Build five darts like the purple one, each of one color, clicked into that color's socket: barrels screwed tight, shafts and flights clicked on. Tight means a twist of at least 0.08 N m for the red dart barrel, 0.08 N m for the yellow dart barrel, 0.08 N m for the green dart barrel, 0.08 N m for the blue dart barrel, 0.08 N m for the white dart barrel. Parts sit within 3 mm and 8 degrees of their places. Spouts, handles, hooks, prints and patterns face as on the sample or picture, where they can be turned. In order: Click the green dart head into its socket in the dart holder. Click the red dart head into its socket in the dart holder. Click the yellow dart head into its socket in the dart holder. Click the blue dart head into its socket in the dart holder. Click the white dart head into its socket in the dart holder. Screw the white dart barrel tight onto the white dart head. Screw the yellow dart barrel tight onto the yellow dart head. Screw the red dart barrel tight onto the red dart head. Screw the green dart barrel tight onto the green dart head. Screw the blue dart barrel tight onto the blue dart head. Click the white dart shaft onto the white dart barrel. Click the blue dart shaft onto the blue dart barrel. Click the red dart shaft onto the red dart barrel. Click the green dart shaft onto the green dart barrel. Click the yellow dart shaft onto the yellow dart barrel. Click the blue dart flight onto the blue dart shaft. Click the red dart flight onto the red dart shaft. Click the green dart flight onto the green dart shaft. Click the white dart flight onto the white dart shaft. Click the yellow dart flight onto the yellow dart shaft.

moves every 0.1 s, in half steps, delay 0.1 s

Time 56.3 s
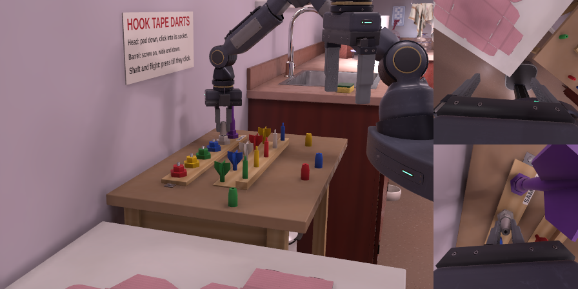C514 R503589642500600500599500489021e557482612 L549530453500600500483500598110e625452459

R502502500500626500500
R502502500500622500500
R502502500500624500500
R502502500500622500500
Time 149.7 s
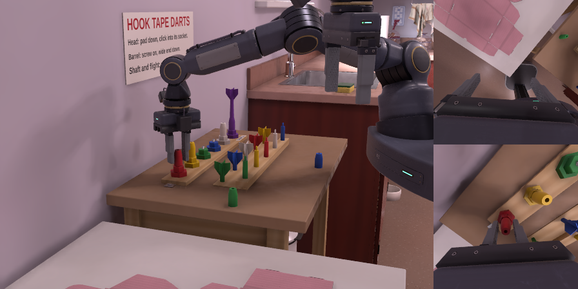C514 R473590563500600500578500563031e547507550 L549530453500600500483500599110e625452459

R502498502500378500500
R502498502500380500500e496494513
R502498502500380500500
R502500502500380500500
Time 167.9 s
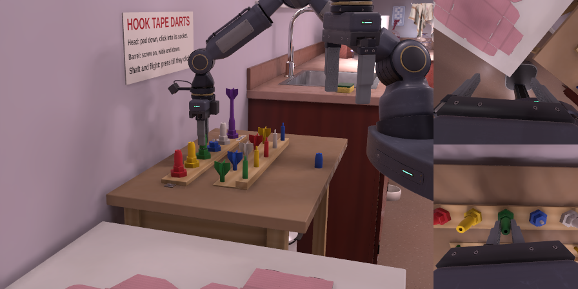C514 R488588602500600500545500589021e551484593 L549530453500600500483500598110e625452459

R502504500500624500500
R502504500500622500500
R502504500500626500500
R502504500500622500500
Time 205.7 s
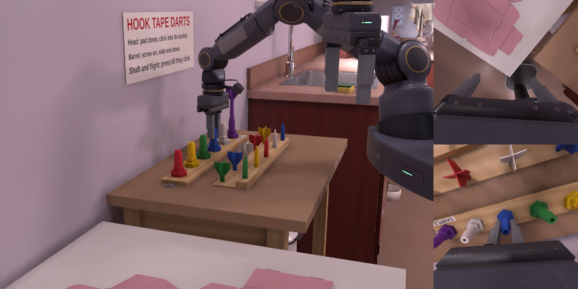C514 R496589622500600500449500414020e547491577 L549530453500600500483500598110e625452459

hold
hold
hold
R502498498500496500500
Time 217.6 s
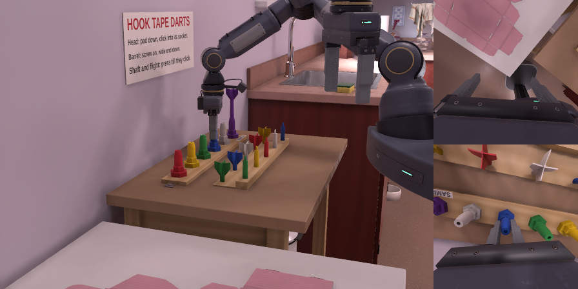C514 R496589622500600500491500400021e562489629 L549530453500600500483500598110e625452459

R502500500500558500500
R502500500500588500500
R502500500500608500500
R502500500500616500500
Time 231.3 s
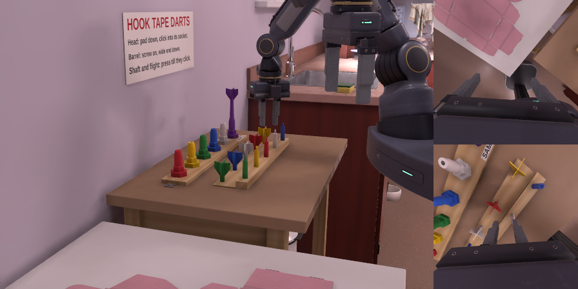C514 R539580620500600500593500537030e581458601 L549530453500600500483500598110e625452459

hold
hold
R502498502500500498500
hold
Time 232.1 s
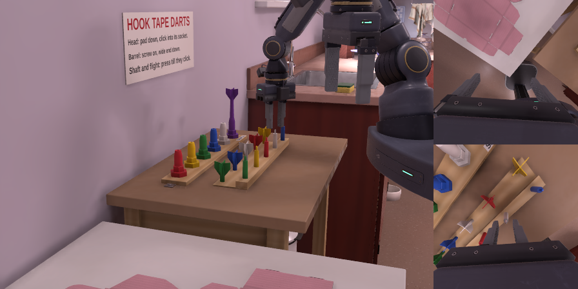C514 R542582620500600500587500549030e581459602 L549530453500600500483500598110e625452459

R502548500500500502470
R502532500
R502512500
R502502500500500500500
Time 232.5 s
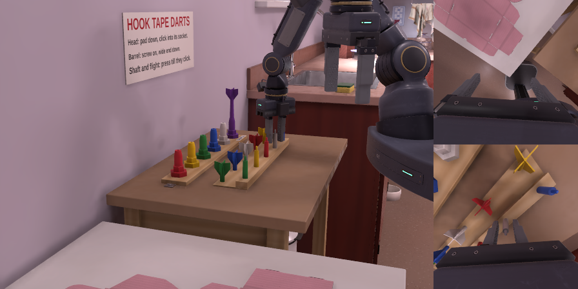C514 R542593620500600500587500549030e573464604 L549530453500600500483500598110e625452459

hold
hold
hold
hold
hold
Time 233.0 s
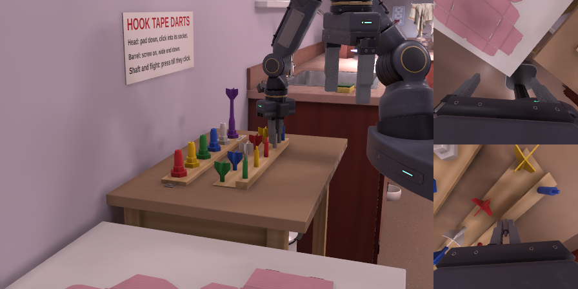C514 R542593620500600500587500549011e573464604 L549530453500600500483500598110e625452459

R502486500
R498468502
R487442508
R470422517
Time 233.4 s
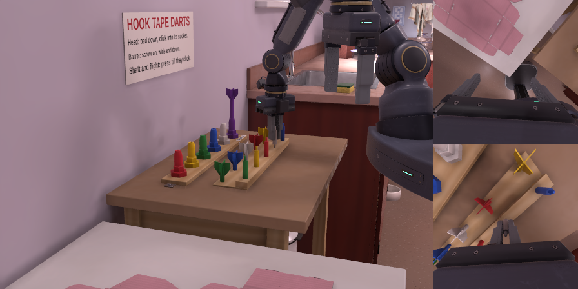C514 R541587621500600500587500549011e577461603 L549530453500600500483500598110e625452459

R444412531
R419412548
R402430557
R398452559
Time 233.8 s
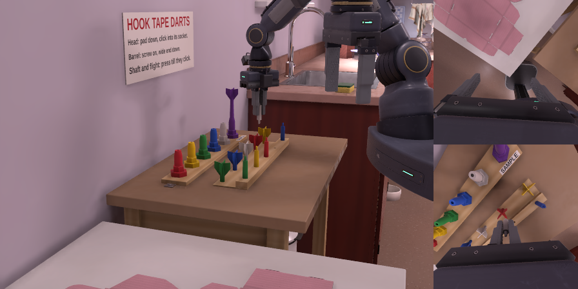C514 R525569630500600500587500549011e579460603 L549530453500600500483500598110e625452459

R400476557
R411494553
R433510539
R459516525
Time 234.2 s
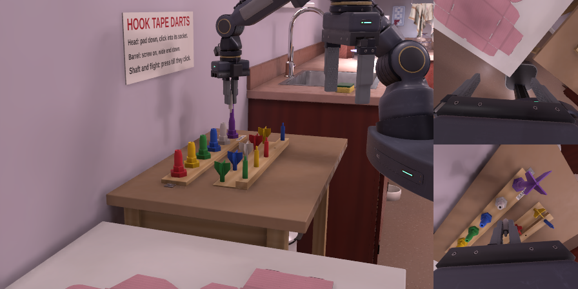C514 R506567641501600500587499549011e565471606 L549530453500600500483500598110e625452459

R482512511
hold
hold
hold
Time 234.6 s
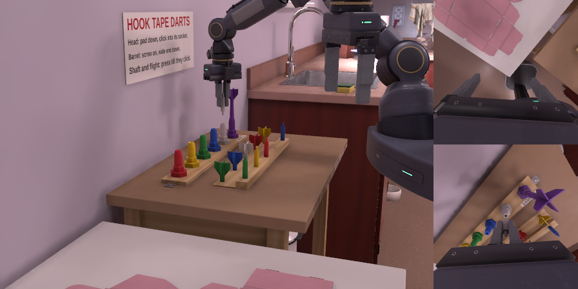C514 R503569643500600500587500549011e563473607 L549530453500600500483500598110e625452459

hold
R502512500
R502526500
R504530499
R504524499
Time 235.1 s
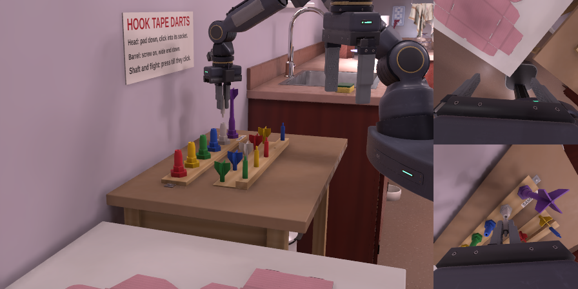C514 R503572643500600500587500549011e562475607 L549530453500600500483500598110e625452459

R502518500
R502516500
R502510500
hold
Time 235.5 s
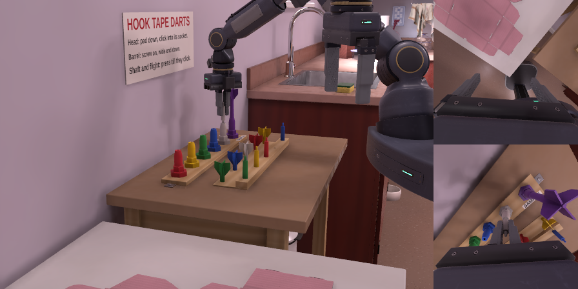C514 R503577643500600500587500549011e560477608 L549530453500600500483500598110e625452459

R502498500
hold
R502498500
R502506500
R502514500
R502518500
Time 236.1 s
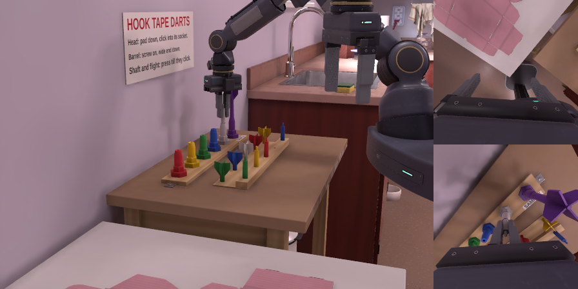C514 R503578642500600500587500549011e559477608 L549530453500600500483500598110e625452459

R502522500
R502528502
R502536502
hold
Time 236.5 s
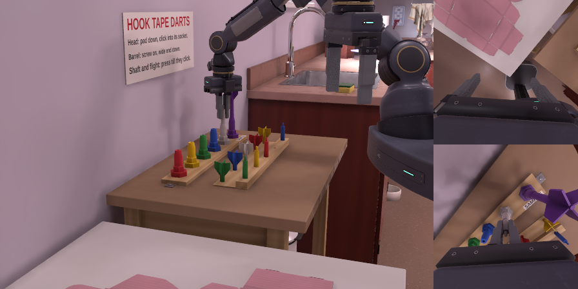C514 R503578642500600500587500549011e559478608 L549530453500600500483500599110e625452459

hold
hold
R502516502
R502498502
R502494502
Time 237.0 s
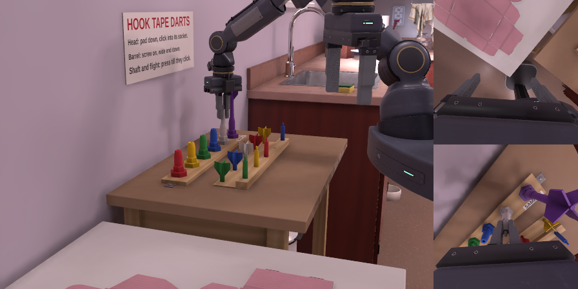C514 R503578642500600500587500549011e559478608 L549530453500600500483500598110e625453459

hold
hold
hold
R502494500500500500519
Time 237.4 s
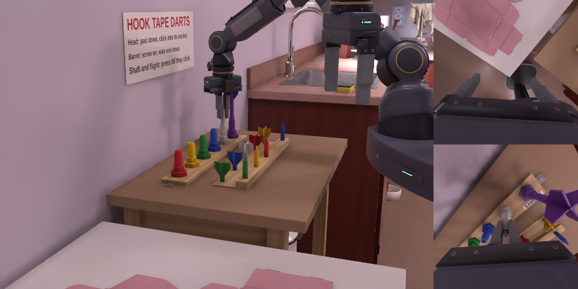C514 R503578642500600500587500549011e560477608 L549530453500600500483500598110e625452459

hold
hold
hold
hold
hold
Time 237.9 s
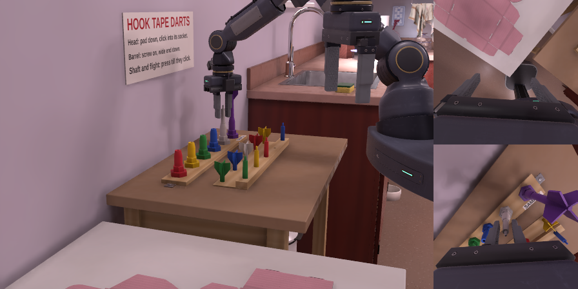C514 R503578643500600500587500549030e560477608 L549530453500600500483500598110e625452459

R502498500
R502482500
R502464500
R504444499500498500500
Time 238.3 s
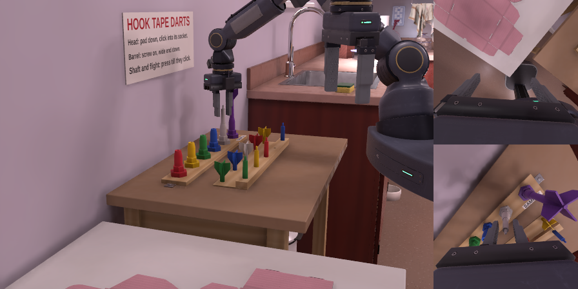C514 R503574643500600500587500549030e561475607 L549530453500600500483500598110e625452459

R510436498500494500500
R530454499500490500500
R557480501500486500500
R585500502500486500500
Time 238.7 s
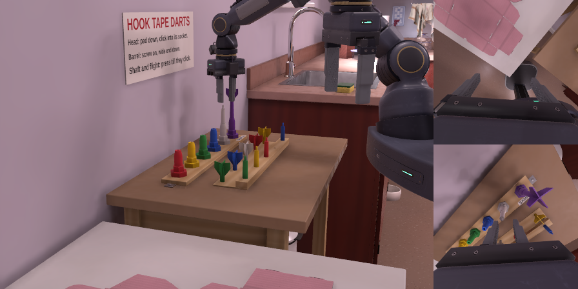C514 R507565643500600500585500553030e566471607 L549530453500600500483500598110e625452459

R608510503500486500500
R618526503500486500500
R620544503500484500500
R616554503500486500500
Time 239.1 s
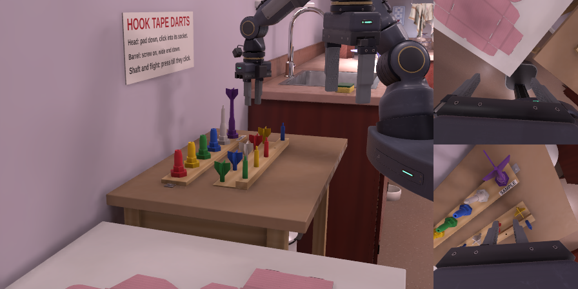C514 R533571643499600500577500564030e582460611 L549530453500600500483500598110e625452459

R604554501500488500500
R577542502500490498500
R549526500500492498500
R524512500
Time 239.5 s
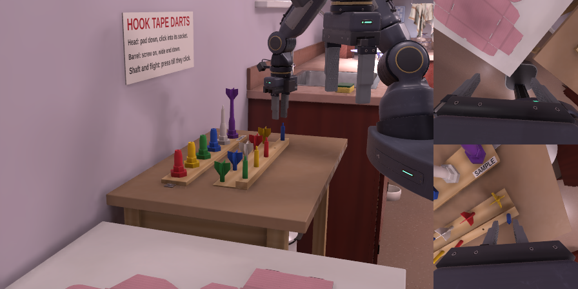C514 R550580644500600500572500569030e587459614 L549530453500600500483500598110e625452459

hold
hold
hold
R502522500
R502546500
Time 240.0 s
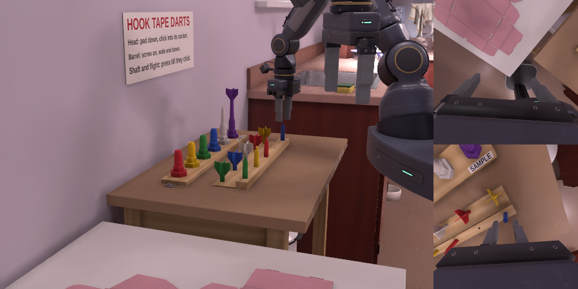C514 R551581644500600500572500570030e586460614 L549530453500600500483500598110e625452459

R502554500
R502548500500500500470
R502532500
hold
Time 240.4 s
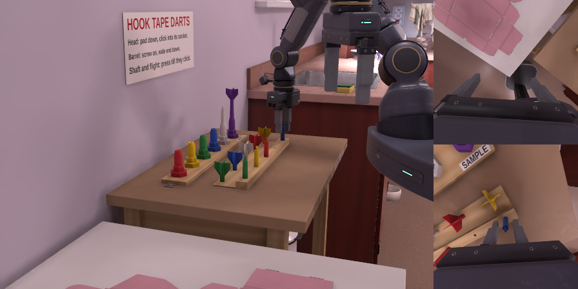C514 R551592644501600500572500570030e578466617 L549530453500600500483500598110e625452459

R502500500
R502498500
hold
hold
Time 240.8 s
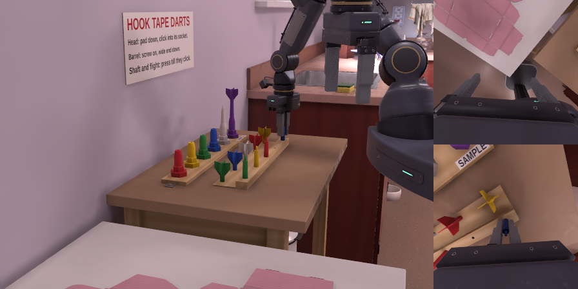C514 R551593644500600500572500570012e578466617 L549530453500600500483500598110e625452459

hold
hold
R502488500
R500474498
R487454492
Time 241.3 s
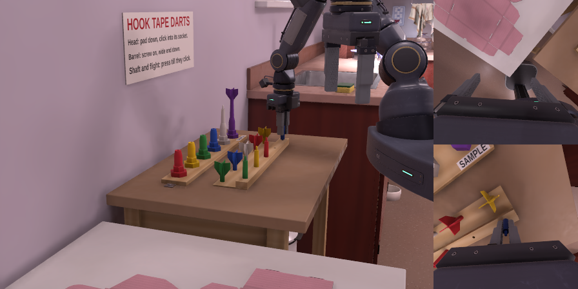C514 R551590644500600500572500570011e580464617 L549530453500600500483500598110e625452459

R467434485
R437418474
R411414464
R392424459e479498461
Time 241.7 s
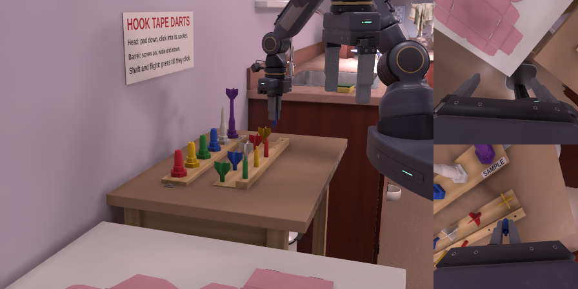C514 R541577640500600500572500570011e584460612 L549530453500600500483500598110e625452459

R387442456
R383464452
R387484454
R391494455
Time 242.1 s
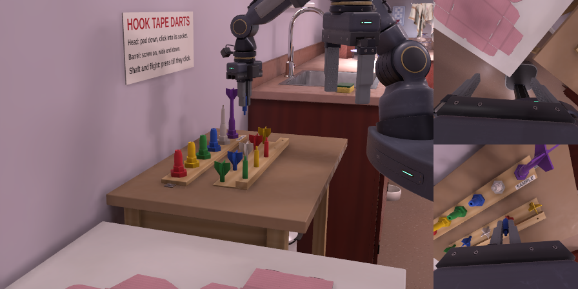C514 R513566629501600500572499570011e573464603 L549530453500600500483500598110e625452459

R402500461
R426510471
R457516483
R480512491
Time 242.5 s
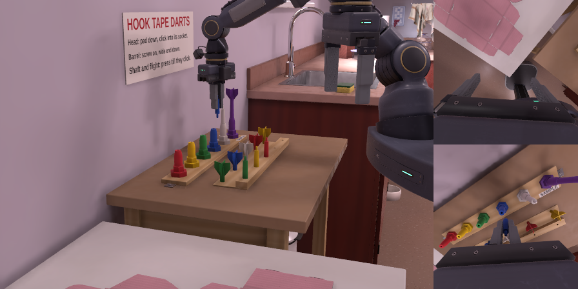C514 R497567623501600500572499570011e563471600 L549530453500600500483500599110e625452459

hold
hold
R502498502
R500500500
